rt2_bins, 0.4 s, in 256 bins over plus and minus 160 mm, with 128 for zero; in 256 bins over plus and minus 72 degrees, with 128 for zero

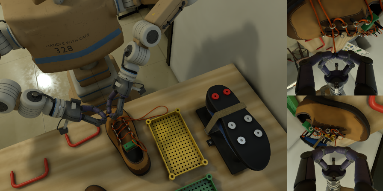R 480 -7 130, 28 74 -61, -86 -7 -50, 0, tips 0 -9 130, 0 7 131. L 481 5 129, 41 -68 -61, 86 7 50, 13, tips 0 15 130, 0 -15 130. Base. Camera 803 29 794, -45 15 -88, 42 91 -5

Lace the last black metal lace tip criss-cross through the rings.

0 128 128 128 128 128 128 254 128 128 128 128 128 128 127 129 129 129 128 128 228 128 128 128 128 128 128 128 128 128
